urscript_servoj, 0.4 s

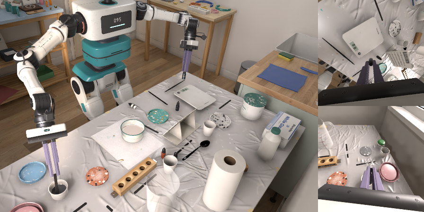R joints 60 66 -58 58 -114 46 11, 635 -659 136, 63 -26 -73, -32 -94 6, 9. L joints 65 62 -56 112 -93 80 -68, 482 225 185, 25 -34 -91, 86 -34 37, 14. Torso joints 338. Base. Camera 1276 -855 903, -53 60 -60, 70 71 8
servoj([1.0545, 1.1457, -1.0094, 1.0123, -1.9813, 0.7956, 0.2005]) # right
rq_move(238) # right
servoj([1.1359, 1.0839, -0.9798, 1.9513, -1.6202, 1.3943, -1.1948]) # left
rq_move(227) # left
set_torso([0.338])
set_base([0.000, 0.000, 0.0000])

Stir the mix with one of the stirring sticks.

servoj([1.0789, 1.1031, -1.0165, 0.9926, -2.0263, 0.8103, 0.2302]) # right
rq_move(243) # right
servoj([1.1358, 1.0842, -0.9796, 1.9507, -1.6192, 1.3936, -1.1960]) # left
rq_move(235) # left
set_base([0.000, 0.000, -0.0005])
